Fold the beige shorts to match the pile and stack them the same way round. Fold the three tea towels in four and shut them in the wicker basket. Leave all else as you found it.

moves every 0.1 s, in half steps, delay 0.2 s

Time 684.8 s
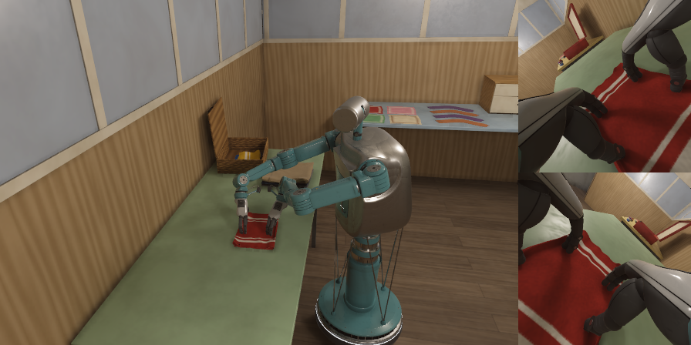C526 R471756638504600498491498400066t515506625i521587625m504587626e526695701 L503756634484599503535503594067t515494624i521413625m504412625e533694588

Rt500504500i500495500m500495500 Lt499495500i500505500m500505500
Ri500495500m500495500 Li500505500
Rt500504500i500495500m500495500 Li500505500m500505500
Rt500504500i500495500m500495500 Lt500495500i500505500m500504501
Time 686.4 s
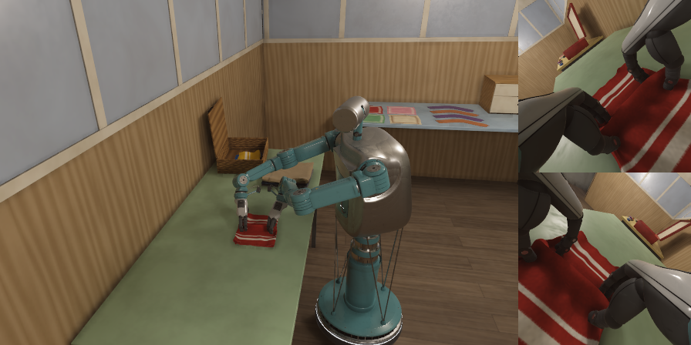C526 R471756638504600499491499400033t515517625i521562625m504568625e526695701 L502756634484599503535502593032t515479624i521437625m504428625e533694588

Rt500507500i500495500m500495500 Lt500495500i500506500m500504501
R500510504t501508500i500495500m500495500 Lt499495500i500506500m500504501
Rt501508500i500495500m500495500 Lt499495500i500506500m500504501
R499512503t501508500i500494500m500496501 Lt499495500i500507500m500504501
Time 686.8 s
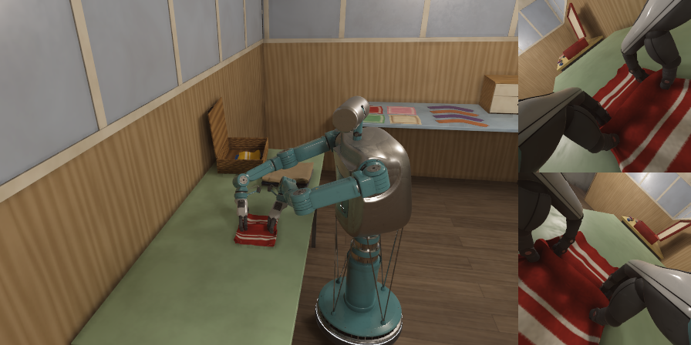C526 R471756638504600499491499400023t514522625i521556626m504563625e526695701 L502756634484599504535502593023t516475625i521443626m504432625e533694588

Rt500508499i500494499m500496500 Lt500494500i500507499m500504500
R499510503t500508499i500494498m500495500 Lt500494500i500506498m500505500
Rt500508499m500495500 Lt500494500
Rt500505499i500497499m500496500 Lt500494499m500504500
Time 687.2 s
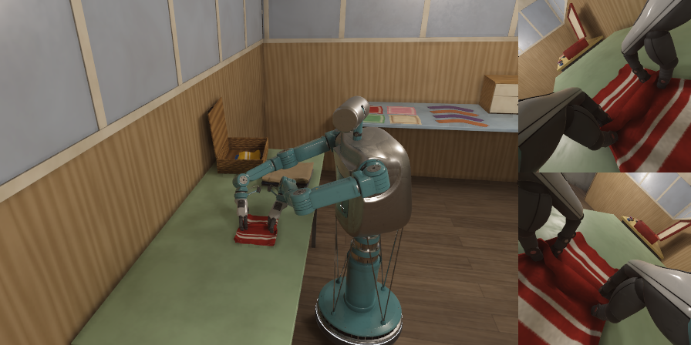C526 R471755638504600499491499400011t515528625i521550625m504558625e526695701 L502756634484599503535502593012t515470625i521450626m504437625e533694588

Rt500502499m500496500 Lt500493499m500504500
R499512503t500504499i500501500m499500500 Lt500495499
Rt502518495i499492497m500496498 Lt500498500i500502500m500499501
Rt504532488i498484492m500492496 Lt501484495i499509497m500503499
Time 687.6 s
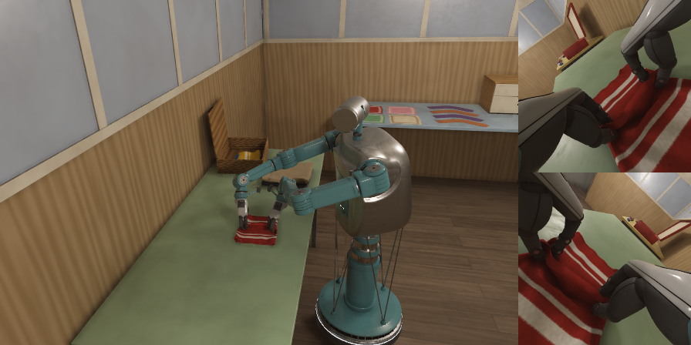C526 R471756638504600498491499400007t515529625i521549625m505554625e526695701 L502756634484599504535502593006t516467625i521450625m505441625e533694588

Rt505540481i497477487m501489494 Lt503470487i498518491m500508496
Ri497477487 Lt504460480i496525486m500512494
Rm501491495 L502510499m500511495
Ri497476487 L502510499i497526486
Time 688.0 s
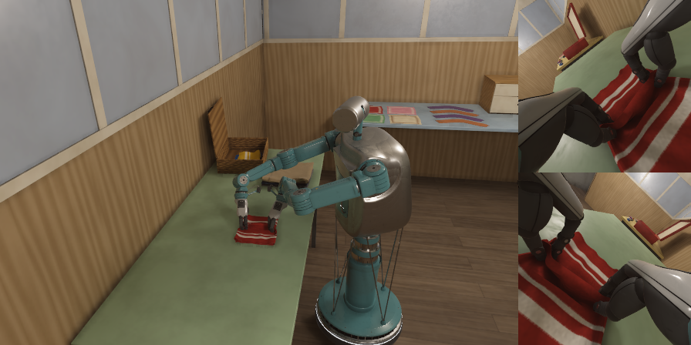C526 R471756638504600499491499400001t514534624i521549625m505551623e526695701 L502756634484599504535502593003t515465624i521450625m505445623e533694588

Rt505537481m499490495
Ri497475486 Lt504462480i496527485m501508497
R499510503t505538481 L502512499t504461480
Rm502490495 Li496528485
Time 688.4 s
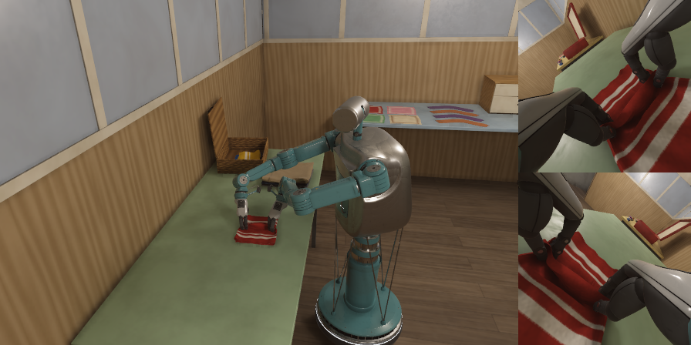C526 R471756638505600499491499400001t515534624i521549625m504551623e526695701 L502756634484599504535502594001t516464624i522450626m504447623e533694588

Rt506539481i497475486 L502510499m500508496
Ri497474486 Lt504461479
Lt504460479m500508496
Rm503490495
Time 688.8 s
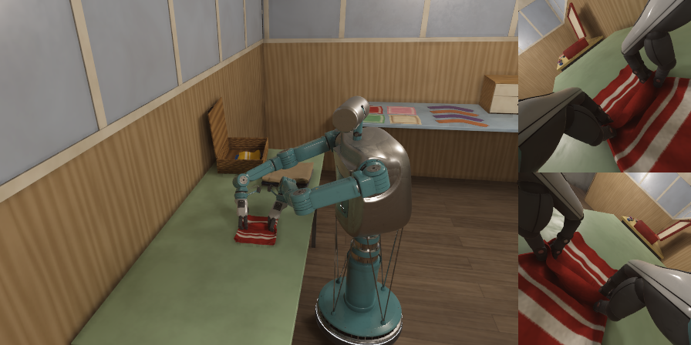C526 R471756638505600499491499400000t514534624i521549625m502550623e526695701 L502756634484599504535502594000t516464625i522450625m505448623e533694588

Rt506540480
Rm503489495
hold
hold
